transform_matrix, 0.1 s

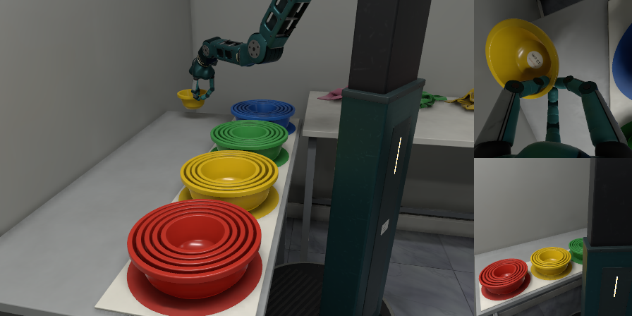R 656 -99 107, 25 -7 -97, -93 26 -26, 9, tips 0 -16 153, 9 5 150, -10 6 151. Base. Camera -461 904 495, 62 -67 -40, -74 -67 -1
matrix: -0.273 -0.929 0.250 0.656 -0.962 0.264 -0.071 -0.099 0.000 -0.260 -0.966 0.107; gripper: 0.009; thumb: 0.000 -0.016 0.153; index: 0.009 0.005 0.150; middle: -0.010 0.006 0.151
base: 0.000 0.000 0.000

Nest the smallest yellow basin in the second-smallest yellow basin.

matrix: -0.273 -0.929 0.250 0.656 -0.962 0.264 -0.071 -0.100 0.000 -0.260 -0.966 0.107; gripper: 0.000; thumb: 0.000 -0.001 0.145; index: 0.003 -0.003 0.145; middle: -0.003 -0.004 0.145
